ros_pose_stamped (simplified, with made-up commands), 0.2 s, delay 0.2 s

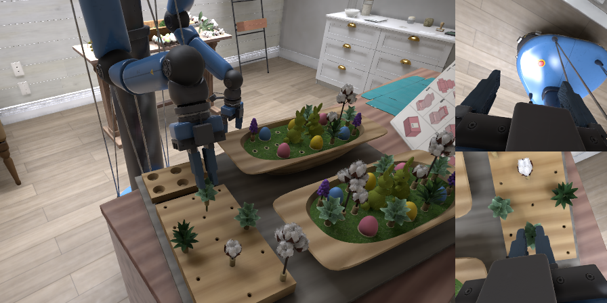R 520 -335 944, 38 -20 -91, -46 -89 0, 17. L 197 220 682, 0 0 -100, 0 -100 0, 94. Base. Camera 826 -700 1339, -47 68 -57, 81 59 2
right_pose: {position: {x: 0.5198, y: -0.3350, z: 0.9437}, orientation: {x: 0.948, y: -0.233, z: 0.211, w: 0.051}}
right_gripper: {position: 0.0165}
left_pose: {position: {x: 0.1975, y: 0.2201, z: 0.6817}, orientation: {x: 1.000, y: 0.000, z: -0.001, w: 0.000}}
left_gripper: {position: 0.0940}
base: {forward: 0.0000, left: 0.0000, turn_left: 0.000}

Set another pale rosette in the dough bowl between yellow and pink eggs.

right_pose: {position: {x: 0.5610, y: -0.2662, z: 0.9855}, orientation: {x: 0.955, y: -0.201, z: 0.213, w: 0.045}}
right_gripper: {position: 0.0147}
left_pose: {position: {x: 0.1978, y: 0.2202, z: 0.6818}, orientation: {x: 1.000, y: 0.000, z: -0.001, w: 0.000}}
